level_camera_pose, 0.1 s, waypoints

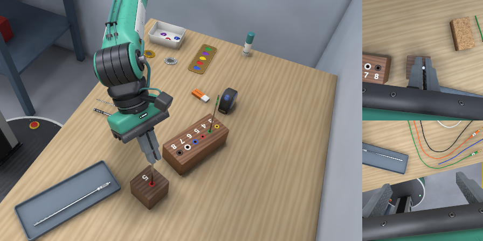R -304 455 166, 0 100 0, -46 0 -89, 110. L -15 591 364, 32 87 -38, -75 -1 -66, 4. Camera 783, 6 79 61, 100 -8 0
R424614291500600500454500411110 L496648341532587462425499434004

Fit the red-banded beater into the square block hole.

R424614292500600500454500411110 L496648341532587462424499435017
